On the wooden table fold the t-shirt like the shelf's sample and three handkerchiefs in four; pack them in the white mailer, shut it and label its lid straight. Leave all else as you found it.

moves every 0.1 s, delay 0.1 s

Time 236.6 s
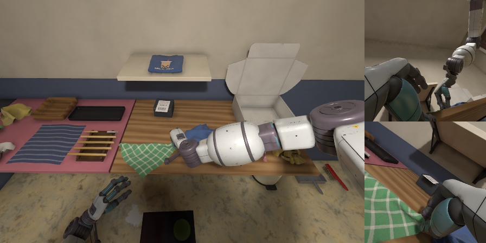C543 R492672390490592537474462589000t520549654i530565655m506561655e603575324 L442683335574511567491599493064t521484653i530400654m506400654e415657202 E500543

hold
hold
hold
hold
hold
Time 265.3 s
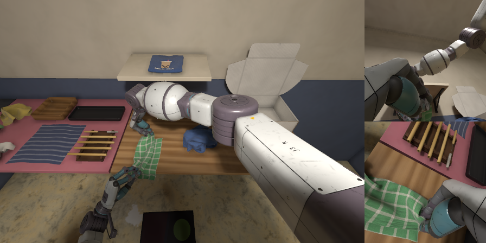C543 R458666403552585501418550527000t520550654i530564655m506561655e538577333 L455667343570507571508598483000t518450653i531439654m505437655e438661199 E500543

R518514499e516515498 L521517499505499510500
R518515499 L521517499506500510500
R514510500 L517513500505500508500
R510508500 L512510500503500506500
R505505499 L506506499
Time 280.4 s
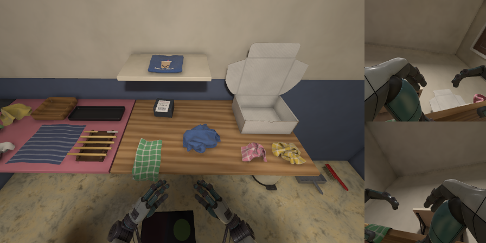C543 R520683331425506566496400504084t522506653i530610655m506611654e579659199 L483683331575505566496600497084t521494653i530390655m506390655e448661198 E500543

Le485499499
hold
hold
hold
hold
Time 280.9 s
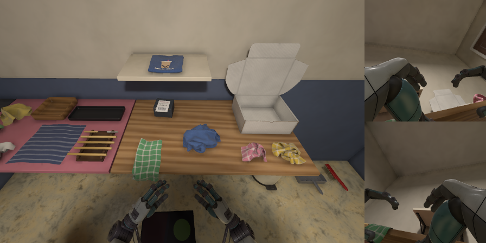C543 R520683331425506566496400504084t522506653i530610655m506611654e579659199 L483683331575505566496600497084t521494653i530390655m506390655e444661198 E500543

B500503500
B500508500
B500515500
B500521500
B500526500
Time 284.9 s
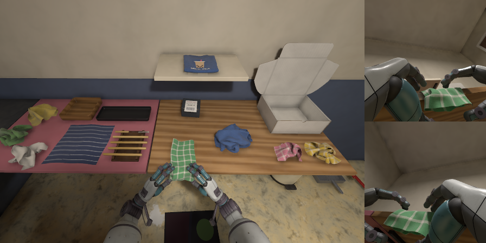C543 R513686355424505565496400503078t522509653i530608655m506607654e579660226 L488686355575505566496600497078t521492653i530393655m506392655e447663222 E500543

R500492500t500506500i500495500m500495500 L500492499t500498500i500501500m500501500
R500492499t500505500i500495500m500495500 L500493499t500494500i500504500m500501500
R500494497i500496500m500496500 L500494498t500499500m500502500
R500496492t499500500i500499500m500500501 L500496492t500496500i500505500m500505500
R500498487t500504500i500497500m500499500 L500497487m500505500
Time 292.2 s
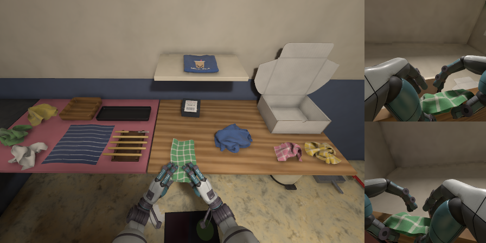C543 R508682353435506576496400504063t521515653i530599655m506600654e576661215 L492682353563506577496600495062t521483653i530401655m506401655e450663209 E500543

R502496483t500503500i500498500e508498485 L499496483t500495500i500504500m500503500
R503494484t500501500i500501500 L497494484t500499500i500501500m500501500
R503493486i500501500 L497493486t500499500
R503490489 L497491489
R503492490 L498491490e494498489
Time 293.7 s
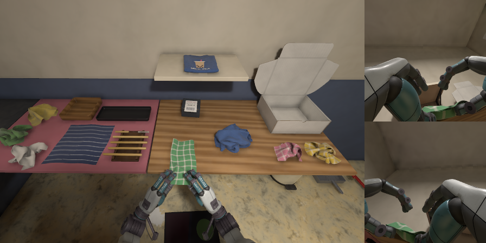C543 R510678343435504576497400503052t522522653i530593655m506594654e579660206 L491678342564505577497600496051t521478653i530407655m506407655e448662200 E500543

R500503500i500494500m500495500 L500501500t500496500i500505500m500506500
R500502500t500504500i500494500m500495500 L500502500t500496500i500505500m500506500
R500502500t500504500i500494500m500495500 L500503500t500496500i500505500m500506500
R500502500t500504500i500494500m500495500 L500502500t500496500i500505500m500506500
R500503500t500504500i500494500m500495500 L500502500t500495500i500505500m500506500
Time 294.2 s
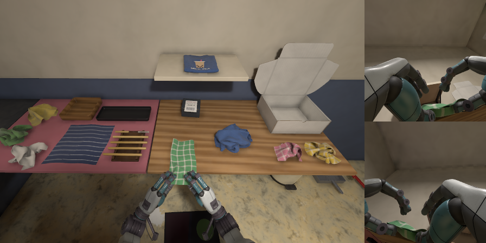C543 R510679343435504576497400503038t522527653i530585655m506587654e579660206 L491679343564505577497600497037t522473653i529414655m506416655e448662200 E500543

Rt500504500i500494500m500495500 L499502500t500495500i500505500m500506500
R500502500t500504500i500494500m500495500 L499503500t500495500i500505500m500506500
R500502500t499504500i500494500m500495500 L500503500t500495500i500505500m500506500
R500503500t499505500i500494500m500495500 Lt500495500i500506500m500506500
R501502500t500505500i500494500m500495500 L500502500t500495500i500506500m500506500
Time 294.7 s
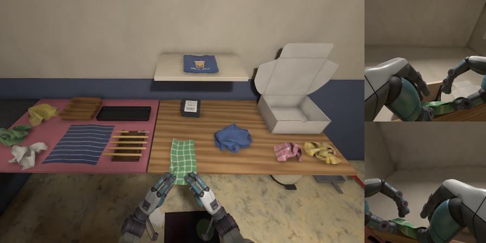C543 R510680343435504576497400503025t521532653i530575655m506579654e579660207 L491681343564505577497600497022t522466653i529422655m506425655e449662201 E500543

R501502500t500505500i500494500m500495500 L499502500t499495500i500506500m500506500
R500502500t500505500i500494500m500495500 L499502500t499495500i500506500m500506500
R500502500t500505500i500493500m500495500 L500502500t500495500i500506500m500506500
R500502500t500505500i500493500m500495500 L500502500t500494500i500506500m500506500
R500503500t500505500i500493499m500495500 L500502500t500494500i500506500m500506500
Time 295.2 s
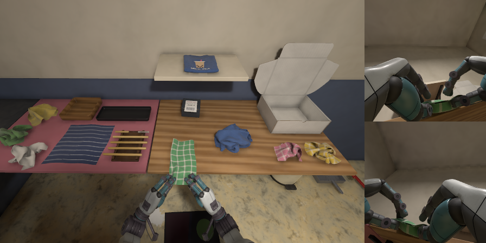C543 R510681343435504576497400503009t522540653i530567655m506571655e579660207 L490682343564505577497600497006t521459653i529431655m506434655e449662201 E500543

R500503500t500505500m500495500 L500503500t500494499i500506499m500504499
Rt500505500m500495500 L500503499t500494500i500506499
R500502500t500506500m500495500 L500503500t500494500
R500502500t500506500m500495500 L500502500
Rt500507499 Lt500495499
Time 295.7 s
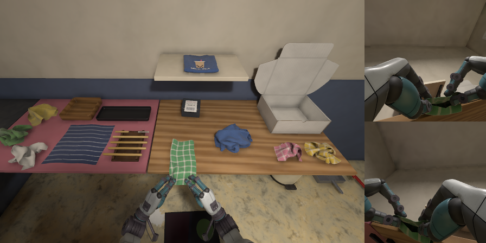C543 R510683343435504576497400503000t521544654i530563655m506564655e578660208 L490683343564505577497600497000t521454654i530435655m506438655e449662202 E500543

Rt500508498i500494498m500498499 Lt501489496i500509497m500504498
Rt501513496i499490496m500497498 Lt501484495i500512496m500506498
Rt502518494i499487495m500496497 Lt501482494i499514495m500506497
Li499513495
hold
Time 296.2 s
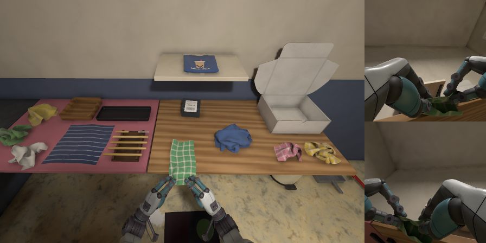C543 R510683343435504576497400503000t521547654i530565655m506560653e578660208 L490683342564505577497600497000t522454654i530436655m506440654e449662202 E500543

hold
Ri499486495
hold
hold
hold
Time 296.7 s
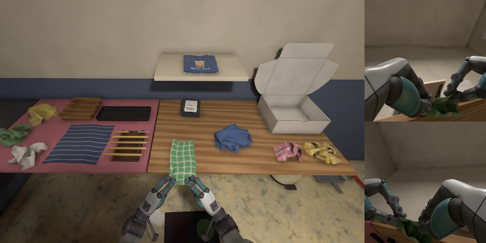C543 R510683343435504576497400503000t521547654i530564655m506560653e578660208 L490683342564505577496600497000t521454654i530438655m506441654e449662202 E500543

hold
Rt502512496i500492497m500503501
Rt500491500i501516503m500521504
Rt500467500i500538501m500543503
Rt501464500i500546501m500546501
Rt500467499i499534497m500530498
Ri500517497m500514498
hold
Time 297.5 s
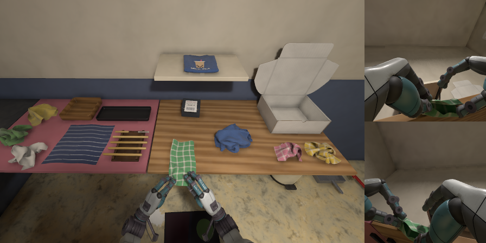C543 R510683343435504576497400503077t521510654i530607656m505607655e578660208 L490683342564505577496600497000t521454654i530438655m506441654e449662202 E500543

Ri500502499
hold
hold
R501500499
R502500497
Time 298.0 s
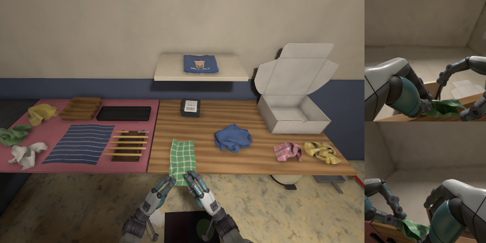C543 R510683343435504576497400503084t521505653i530610655m505610655e578660208 L490683342564505577496600497000t521454654i530438655m506441654e449662202 E500543

R505501494
R507501491
R509502488
R509503488
R508504490
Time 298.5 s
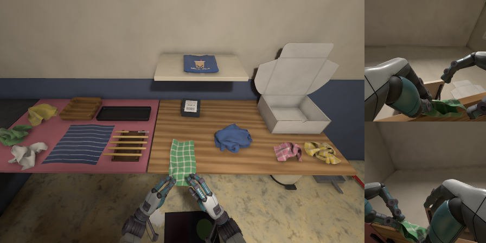C543 R514684338435504576497400503084t521505653i530610655m505610655e581659203 L490683342564505577496600497000t521454654i530438655m506441654e449662202 E500543

R505505493
R502507495
R499509498
R496509502
R494507506
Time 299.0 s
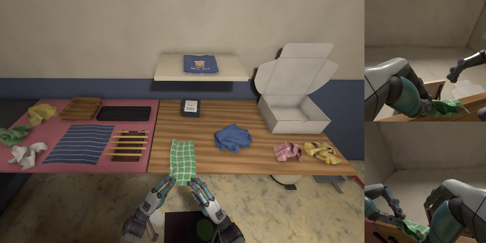C543 R514687336435504576497400503084t521505653i530610655m505610655e580659203 L490683343564505577496600497000t521454654i530438655m506441654e449662202 E500543

R493504510
R491501513
R493501511
R496500505
hold
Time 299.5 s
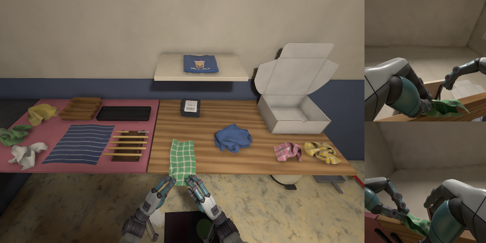C543 R511689341435504576497400503084t521505653i530610655m505610655e578660208 L490683342564505577497600497000t521454654i530438655m506441654e449662202 E500543

hold
hold
R500500503
R499499506499500500500
R498498510
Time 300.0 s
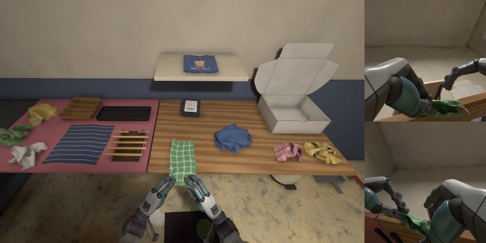C543 R511688342435504576497400503084t521505653i530610655m505610655e578660209 L490683342564505577496600497000t521454654i530438655m506441654e449662202 E500543

R498499511
R498499512
R498499513
R498498514
R498499513
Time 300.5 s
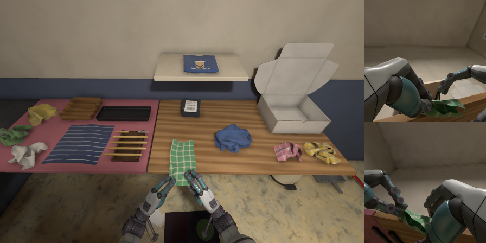C543 R510688348435505576497400504084t521505653i530610655m505610655e576661214 L490683342564505577496600497000t521454654i530438655m506441654e449662202 E500543

R498499510
R499500507
hold
R500500501
hold
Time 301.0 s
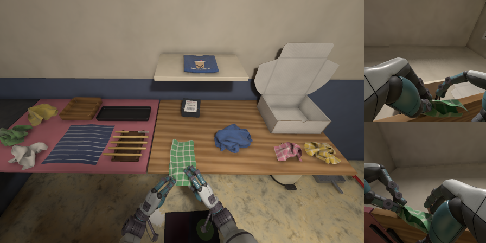C543 R509687351435505576497400504084t521505653i530610655m505610655e576661217 L490683342564505577496600497000t521454654i530438655m506441654e449662202 E500543

hold
R500496500500500499500t500505500i500496500m500496500
R500493499t500508500i500493500m500493500
R500491498t500511500i500490500m500490500
R500492497t500505500i500495500m500495500
R500492496t500504500i500495500m500495500
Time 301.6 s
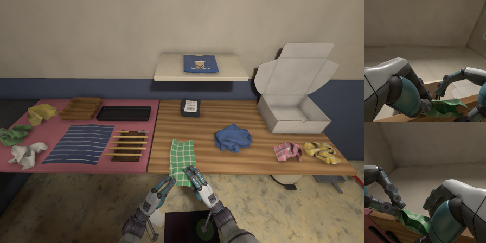C543 R509685351435506576496400504068t521514653i530602655m505602655e577661216 L490683342564505577496600497000t521454654i530438655m506441654e449662202 E500543

R500492495t500499500i500499500m500499500
R500492494t500503500i500497500m500498500
R500493492t501500500i500499500
R500493492t500501500
R500492493t500506500i500496500m500497500
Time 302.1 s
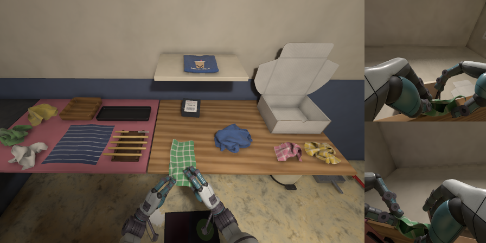C543 R509680347435506576496400504063t522516653i530599655m505599655e579660211 L490683342564505577497600497000t521454654i530438655m506441654e449662202 E500543

R500491494t500501500i500499500m500499500
R500493494t500503500i500498500m500499500
R500495496t500499500i500501500
Ri500501500
hold
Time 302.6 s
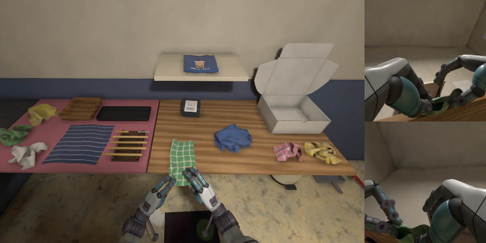C543 R509677345435506576496400504059t521518653i530598655m505598655e580660208 L490683342564505577496600497000t521454654i530438655m506441654e449662202 E500543

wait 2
R500501500t500503500i500497500m500496500
R500502500t500505500i500495500m500495500
R500503500m500495500
R500503500t500504500i500495500m500495500
Rt500504500i500495500m500495500
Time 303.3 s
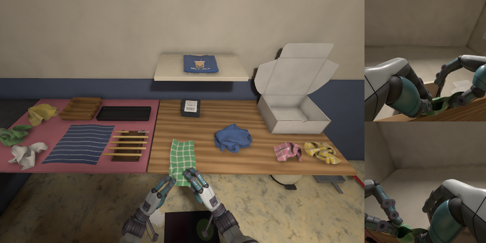C543 R509678345435505576496400504051t521522653i530593655m506593655e580660208 L490683342564505577496600497000t521454654i530438655m506441654e449662202 E500543

R500502500i500495500m500495500
R500503500t500504500i500495500m500495500
R500503500t500504500i500495500m500495500
R499502500t500504500i500495500m500495500
R499502500t500504500i500495500m500495500
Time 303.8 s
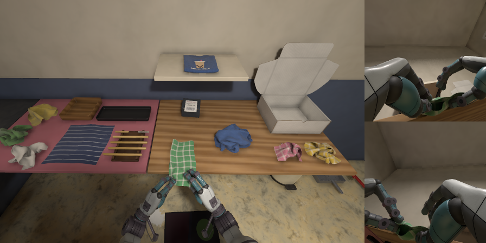C543 R509679345435505576496400504038t522527653i530586655m506585655e579660208 L490683342564505577496600497000t521454654i530438655m506441654e449662202 E500543

R500503500t500504500i500495500m500495500
Rt500504500i500495500m500495500
R500502500t500504500i500495500m500495500
R500502500t500505500i500495500m500495500
R500503499t500505500i500495500m500495500
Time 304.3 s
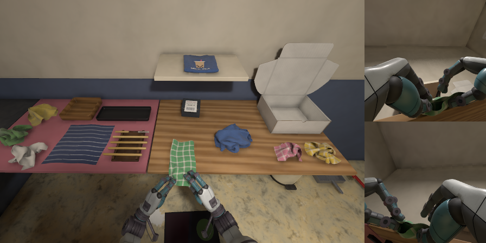C543 R509680345435505576496400504025t522533653i530578655m506578655e579660209 L490683342564505577496600497000t521454654i530438655m506441654e449662202 E500543

R500503500t499505500i500495500m500494500
R499503500t499505500i500495500m500494500
R499502500t500505500i500495500m500494500
R500502499t500505500i500494500m500494500
R500502500t500505500i500494500m500494500
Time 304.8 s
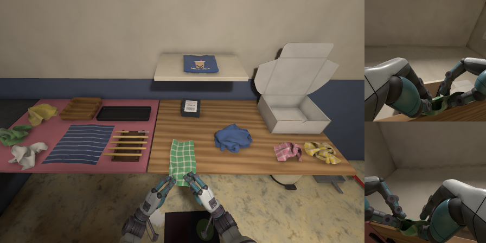C543 R509682345435505576496400504009t521540653i530571655m506569655e579660209 L490683342564505577496600497000t521454654i530438655m506441654e449662202 E500543

R500503500t500505500i500494500m500494500
Rt500505500i500494500m500494500
R500502500t500505500i500494499
R500502500t500506500
Rt500507499
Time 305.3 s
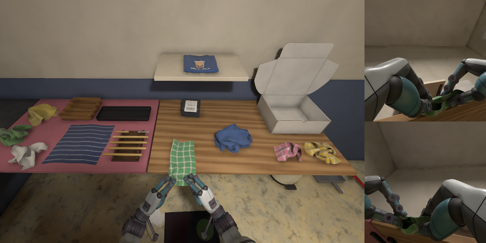C543 R509683345435505576496400504000t521545654i530564655m506562655e578660210 L490683342564505577496600497000t521454654i530438655m506441654e449662202 E500543

Rt500506498i500495498m500498498
Rt501511496i500490497m501496498
Rt501516494i499487495m501495497
Rt501518494i499486495
hold
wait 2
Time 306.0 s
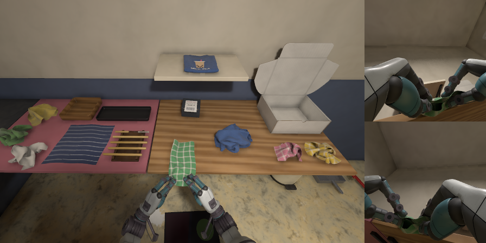C543 R509683345435505576496400504000t521546654i531563655m506560654e578660210 L490683342564505577496600497000t521454654i530438655m506441654e449662202 E500543

hold
R500493500499497501500 L499493500498503499500
R500485500497493501500 L498484501497506499500
R501474502495489501500 L497474502495510499500e470499500
R501468503493487501500 L497468504493513499500
R500463505490489501500 L496464506490511499500
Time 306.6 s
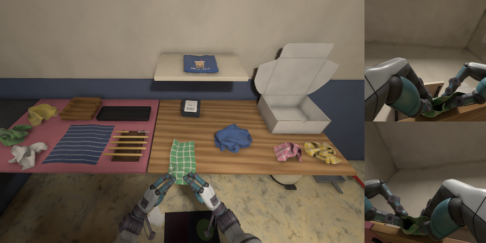C543 R508676345427508568497400509000t521546654i531563655m506560654e589658212 L490675343572508569497600491000t521454654i530438655m506441654e438661202 E500543

R498463506488493500500 L496463507487507499500e466495496
R497463507486497500500 L496463507485503499500e465494493
R497462509484499500500 L495462509484501499500e462492495
R496463511483500500500 L495462511484500500500e458490500
R496462513484501500500 L495461513484499500500e450487508
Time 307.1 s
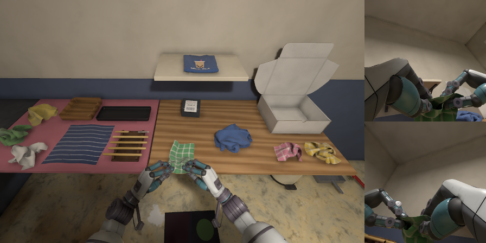C543 R507657349421524557496406533000t521546654i531563655m506560654e605652215 L488657347578523557496594466000t521454654i530438655m506441654e418658201 E500543

R494464514483501500500 L494463515484499500500e440483517
R493464516484500500500 L492464516484499499500e432476528
R491466518486500500500 L489465518486499499500
R490468520488501500500 L488467520488500500500
R488470522489501500500 L487469522489500500500
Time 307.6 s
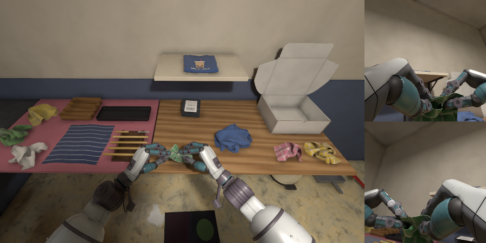C543 R503639356421538548496419558000t521546654i531563655m506560654e617645229 L484639354578538549497581442000t521454654i530438655m506441654e384644216 E500543

R486470523490500500500 L486469524490500500500
R486470524490500500500 L485471524490500500500
R486472524489500500500 L485471524490500500500
R487473522490500499500 L486472522490500500500
R488474520491500499500 L487474521491500500500e462438543
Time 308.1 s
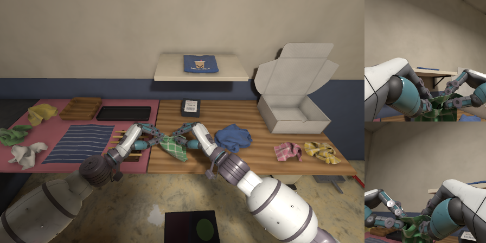C543 R495624368421547540496431573000t521546654i531563655m506560654e621638252 L477624366578547541497569427000t521454654i530438655m506441654e357617241 E500543

R490477518492500500500e504482538 L488478518492500500500
R491482515494500500500 L490482514493500500500
R495489509496500500500 L493488509
R498494503
R500498500
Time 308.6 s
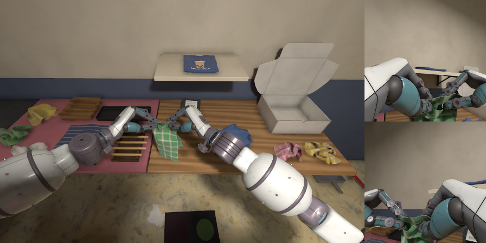C543 R491616375421551534496440580000t521546654i531563655m506560654e621631265 L472616373579551535497560420000t521454654i530438655m506441654e348598253 E500543

hold
hold
hold
L500500500499500500500
hold
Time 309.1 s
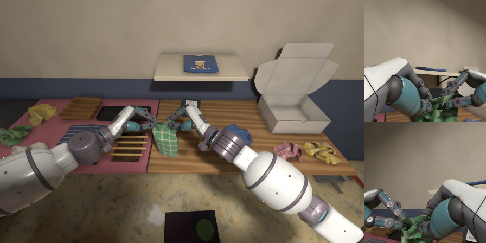C543 R491615375421551534496440580000t521546654i531563655m506560654e621632265 L472616373578551535497560420000t521454654i530438655m506441654e347598253 E500543

hold
hold
hold
hold
hold
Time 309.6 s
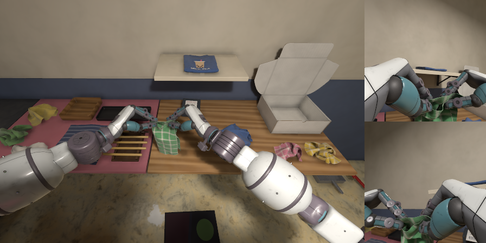C543 R491615375421551534496440580000t521546654i531563655m506560654e621632265 L472615373578551535497559420000t521454654i530438655m506441654e347597253 E500543

hold
hold
hold
hold
hold
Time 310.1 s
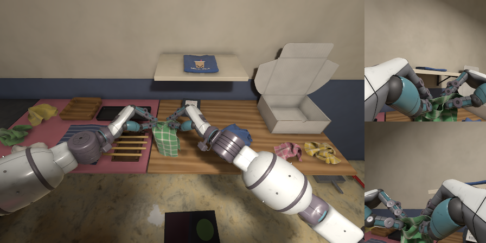C543 R491615375421551534496440580000t521546654i531563655m506560654e621632265 L472615373578551535497559420000t521454654i530438655m506441654e347597253 E500543

hold
hold
hold
hold
hold
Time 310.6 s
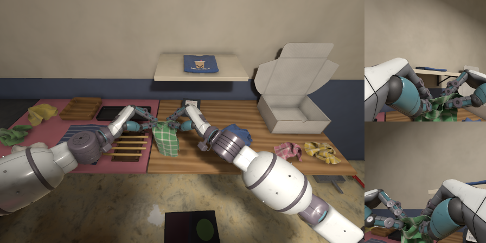C543 R491615375421551534496440580000t521546654i531563655m506560654e621632265 L472615373578551535497559420000t521454654i530438655m506441654e347597253 E500543

hold
hold
hold
hold
hold
hold
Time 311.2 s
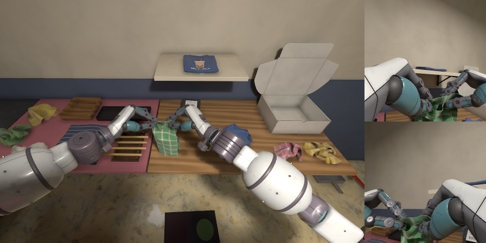C543 R491615375421551534496440580000t521546654i531563655m506560654e621632265 L472615373578551535497559420000t521454654i530438655m506441654e347597253 E500543

hold
hold
R500506502501500500500 L500505502501500500500
R500512504502500499500 L501511504503500501500e507514497
R499519504503500499500 L501519504504499501500e512524493
R499520502504500500500 L501520502505499501500e517534486
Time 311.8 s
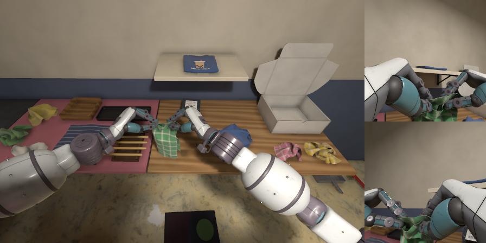C543 R491619376422551535495439579000t521546654i531563655m506560654e621632264 L472619374578551536496562421000t521454654i530438655m506441654e348600253 E500543

R499524495504500500500 L501524494504500500500e520542476
R500521487505500500500 L500521487505500500500
R500519482505500500500 L500520481505500500500
R500519479505500500500 L500520479505500500500
R500519479505500500500 L500520479505500500500
